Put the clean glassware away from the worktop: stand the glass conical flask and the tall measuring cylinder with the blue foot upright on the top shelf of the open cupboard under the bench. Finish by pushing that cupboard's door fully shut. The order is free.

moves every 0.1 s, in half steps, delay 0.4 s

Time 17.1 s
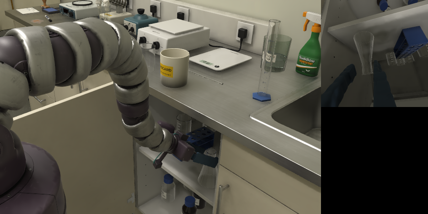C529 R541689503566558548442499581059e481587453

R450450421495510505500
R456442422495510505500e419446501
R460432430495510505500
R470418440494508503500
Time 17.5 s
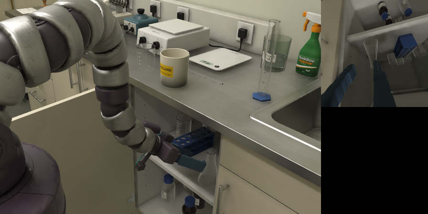C529 R528681488565561545443499582059e468576454

R478410451494508503500
R488400464496506503500
R498394476496504503500
R503392483
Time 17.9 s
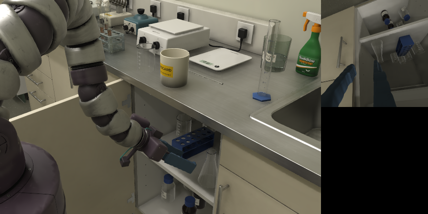C529 R518668472564565541447499585059e452563453

R506392489496502503500
R507390493
R509390490498502500500e492390453
R509390490498502500500
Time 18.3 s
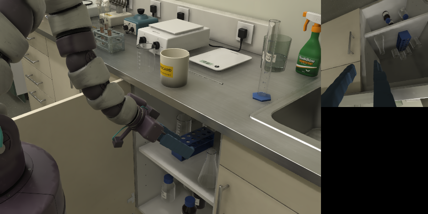C529 R516647465563568537450499586059e445542449

R508390488496502503500
R508392488
R513392494498500502500
R520396499498500502503
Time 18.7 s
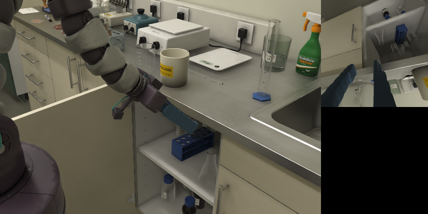C529 R517624463562570536450499587059e444518440

R538402512500500498500
R555414527501498496500
R569440539503496493500
R579460550507494491503
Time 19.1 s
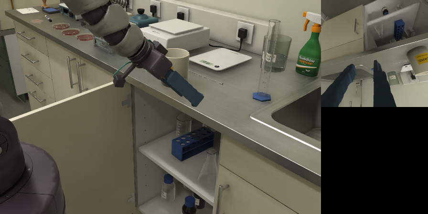C529 R519602462560572535450500586059e442496426

R584480553508494488500
R585490559508494488500
R583498557508494488500
R583496557508494488504
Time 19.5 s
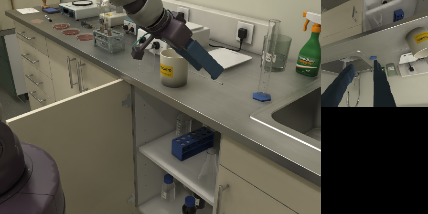C529 R533586469561570537448500585065e448486421

R578498556509494490500
R571498551509494490500
R553496538509496490500
R532496523507496493500
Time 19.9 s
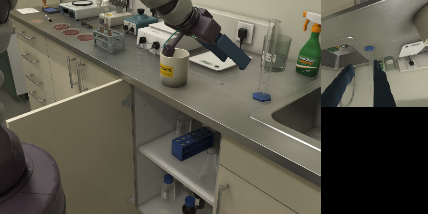C529 R552585482564564542445500583068e463491426

R514496512
hold
hold
R496496499
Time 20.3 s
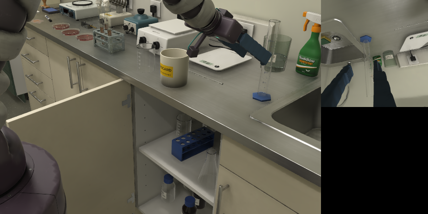C529 R567585492566559547442500582069e476498431

hold
hold
R513508506
R531520515
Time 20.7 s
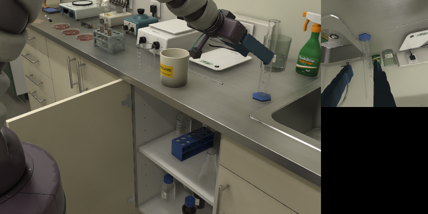C529 R568585492566558548441500581069e478500431

R542530521
R544530521500500500497
R543532517
R541524517502498498495
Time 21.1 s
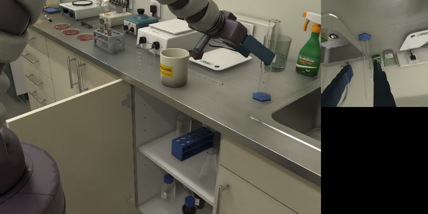C529 R571587494566558548442500581069e479501431

R534520508
R523512502
R508504501
R498502502
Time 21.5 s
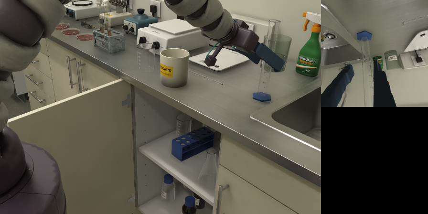C529 R581594498566558547442500581063e488511434

hold
R498498498500500502460
hold
R497498496500500500500
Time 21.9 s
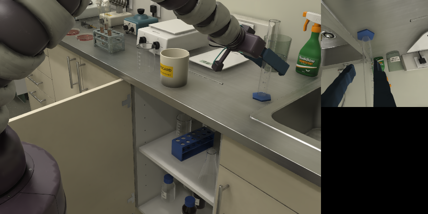C529 R585597499567557548441500581061e492518432

hold
R497494496
hold
R498490498
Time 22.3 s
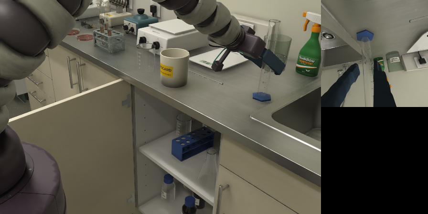C529 R585597500566558548442500581039e493518432

R497476494502500500490
R494466491
R484466490
R493452485
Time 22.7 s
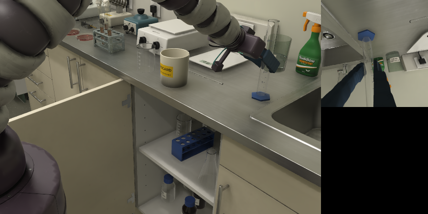C529 R585597500566558548441500581029e493518432

R492462491
R491478497
hold
hold
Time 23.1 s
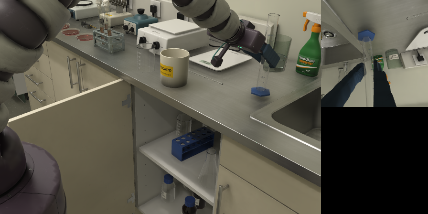C529 R584592498566557548441499581028e493512433

hold
hold
hold
hold
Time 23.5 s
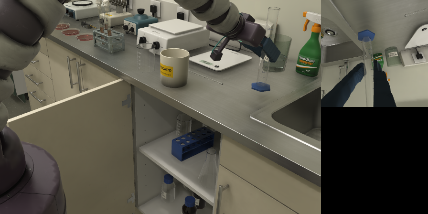C529 R583588498566557548441499581028e492508432

hold
R477494484500502500500
R453494471500504500500
R424496460498508500500
R413492452498510500500
R406494447498510500500
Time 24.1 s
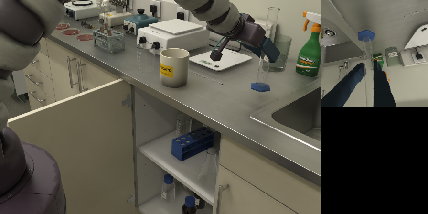C529 R583589498566558548441499581028e492508432

R406494447498510500500
R404498445498512500500
R404494447498512500500
R402496446496512501500
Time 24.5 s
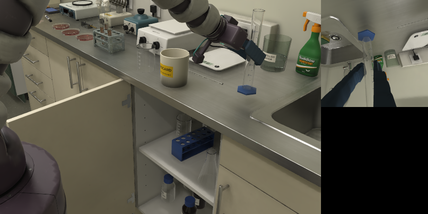C529 R568588490568557546445499583028e476503432

R404494447498510500500
R404498447498510502500
R404508449498512502500
R413530464498510500500
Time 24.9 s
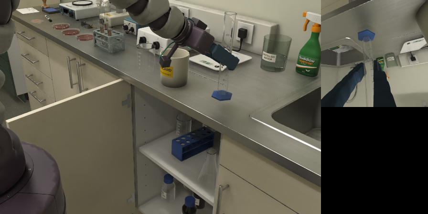C529 R547588479571557541450499587028e452500433

R425560476498508500500
R449582496e449574533
R469598507
R478604516
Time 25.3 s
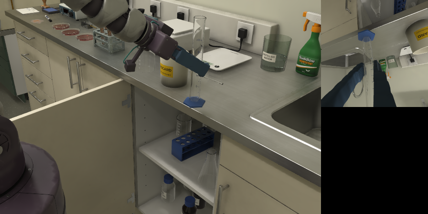C529 R526589469574557537456499590028e428501430

R480602515
R480602515
R481600517
R479600520
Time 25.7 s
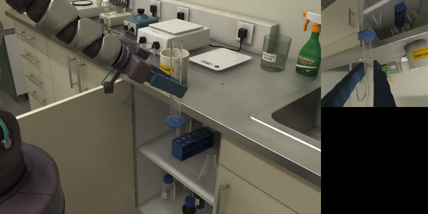C529 R515606467576556533460500592028e414519437

R481600517
R483600517e559534559
R484598525
R485608521501500504500
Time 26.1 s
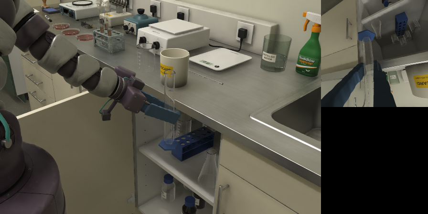C529 R511629472576556533460500592028e409543443

R484608523
R483598529
R493594540500494502500
R506580562502488502500
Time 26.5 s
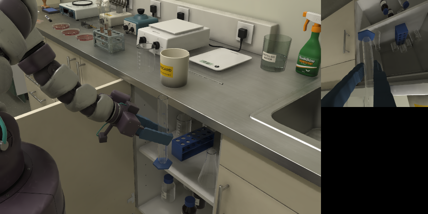C529 R507652476576556532460501592028e415557451

R519562578503484504500
R533532590503480504500
R545508600502478502500
R551498597502480502500
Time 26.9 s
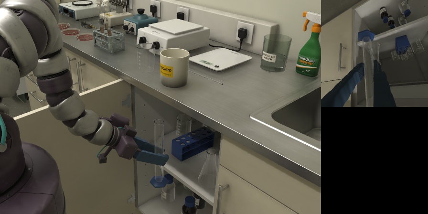C529 R504675482576557532460502592028e428574459

R554494590502482502500
R560490581502486502500
R566492568502490500500
R564496556
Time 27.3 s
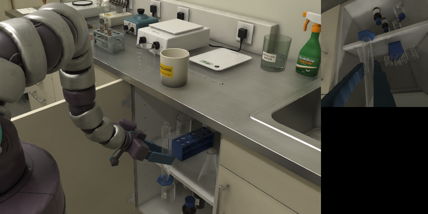C529 R511686500571557540450501587028e446582462

R560504543
R541510528
R522514512e524532488
R510508500
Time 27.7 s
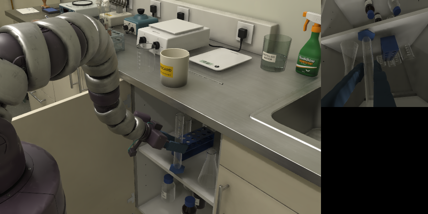C529 R523687518567558546443500582028e462585463

hold
R506488499
hold
hold
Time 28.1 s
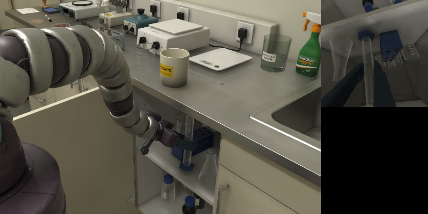C529 R531692524567558547443500582028e469592463

hold
R502494500
R502494502
hold
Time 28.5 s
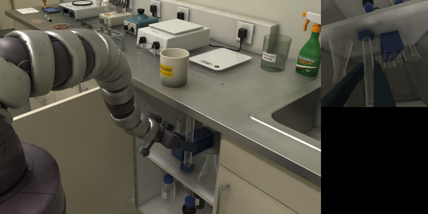C529 R532692524566558548442500581028e470593462

hold
hold
R498496498
R498500498
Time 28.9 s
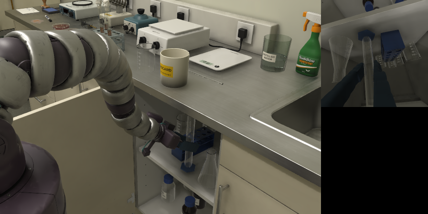C529 R532692525566558548442500581028e470593462

R498504498
R500504498
R498504500
R498504498
R498504498
R498496498
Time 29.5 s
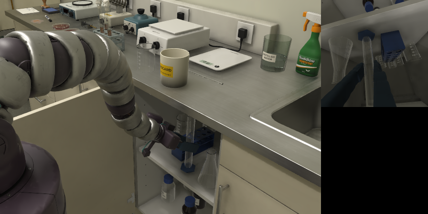C529 R532693525567558547442500581028e470594462

hold
hold
hold
hold
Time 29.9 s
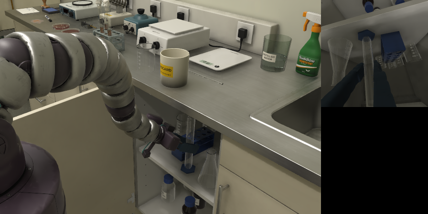C529 R532694525567557547442500581028e470596462

hold
R500496498500500500523
hold
R498496498
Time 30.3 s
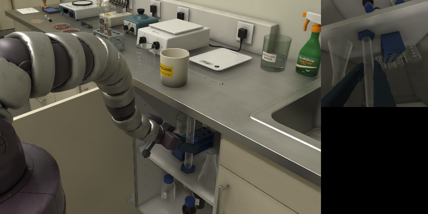C529 R532694525567558548442500581028e470595462

hold
hold
hold
hold
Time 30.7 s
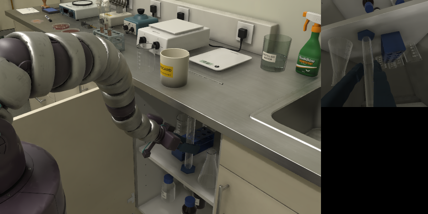C529 R532694525566558548442500581040e470595462

hold
R498496498
hold
hold
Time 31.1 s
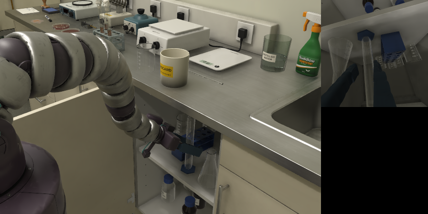C529 R532694525566558548442500581052e470595462

R476488492
R453480484
R440472470500500500500
R431474449498502502496
R431472437497504505500
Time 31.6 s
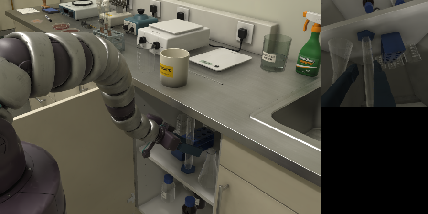C529 R532694525566558548442500581052e470595462

R430470433495506505495
R429472425493510507500
R428466421491510510494
R430460423489512510500
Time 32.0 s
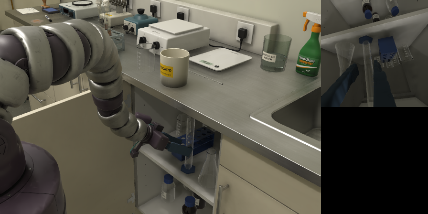C529 R519689518566558548441499581048e461587463

R433450428489514510495e394432487
R436438436490514512500e395424479
R444424443492514512496e406416483
R448412458491514510500e421404489
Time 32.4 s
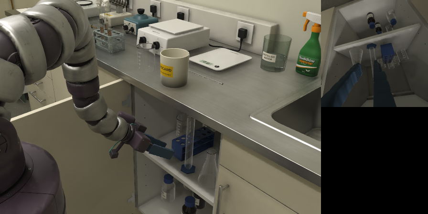C529 R504683503564563544445498583037e443574462

R456406467491516510496
R459400474493516509500
R463398472493516509496
R461398476494514511500
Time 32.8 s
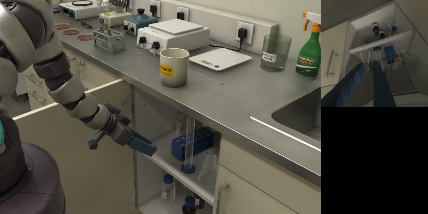C529 R491669489561570535452498587028e420559456

R458400481494514511496e534370482
R451408488495516509500e525390478
R437418500495516507500e521406482
R423436515495516505500e509436494
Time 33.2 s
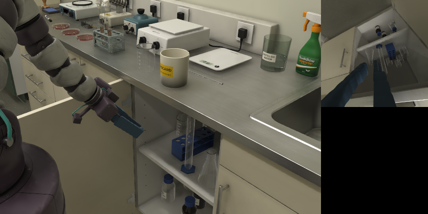C529 R482648484560576526461499592020e411534454

R412450529497514505500e487464506
R407470540498514500500e463492520
R405484548500512498500e443514532
R405496550501512496500
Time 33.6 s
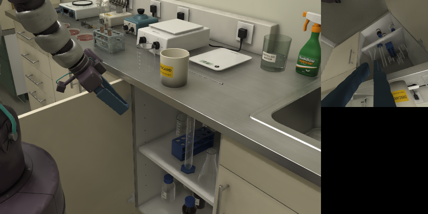C529 R471628482556581518471499596016e417509448

R406498554501510496500
R406496556502508498500
R408498556504508497500
R410496556503510495500
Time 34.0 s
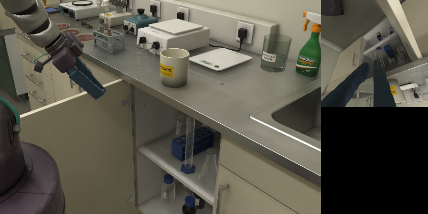C529 R452621491556582511481500598016e411505452

R414498553503510495500
R421504550504506497500
R430512544504504497500e431564526
R444532532502504498500
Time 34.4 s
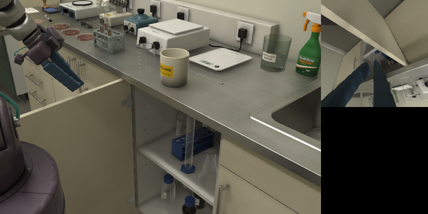C529 R432620504559581506489501599016e394513459

R463564518502504498500
R483580507
R499586496
R509574490
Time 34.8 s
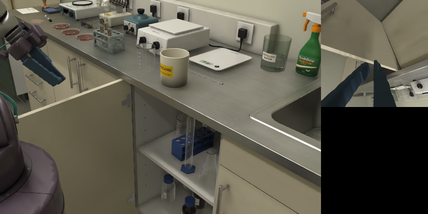C529 R414621515561579502496500600016e376526465

R509554494
R507534495
R505514495
hold
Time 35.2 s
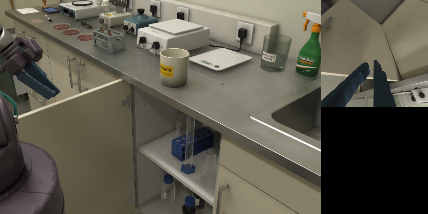C529 R409638517562578500499501600016e370544469

hold
hold
hold
hold
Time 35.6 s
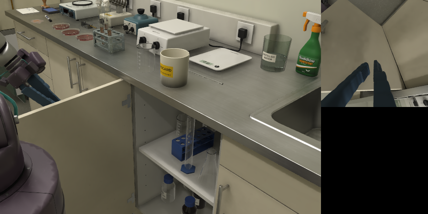C529 R410647517562578501499500600016e370550469

R504498497
hold
R502498500
hold
hold
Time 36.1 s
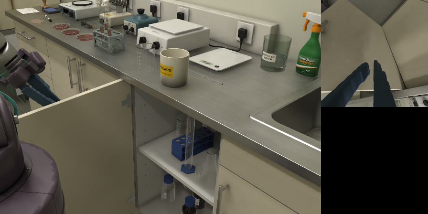C529 R410647517562579501498500600016e370549469

R514504487
R524512476
R528510471
R526504473
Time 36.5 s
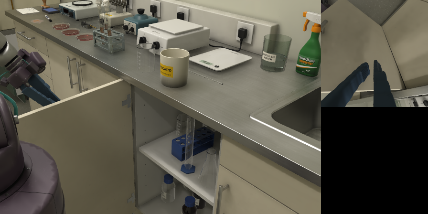C529 R410647517562579501498500600016e370550469

R525500478500498502500
R528500473498496500500
R533498468500496500500
R540498461500494500500
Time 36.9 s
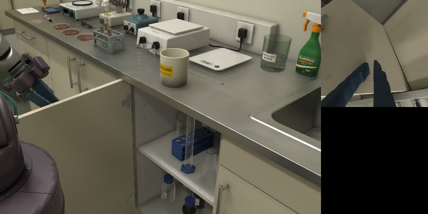C529 R415650512562578502498500600016e373548468

R548496458498492500500
R552498457498492500500
R556498458498492500500
R560500459498492500500
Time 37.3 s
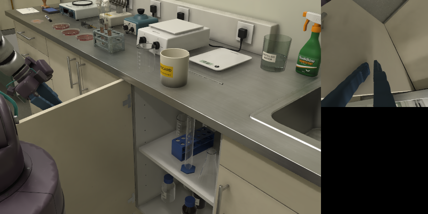C529 R421650506562578504494499600015e377543467

R565500463498492500500
R566498469498492500500
R568500470498492500500
R568500472500490500500
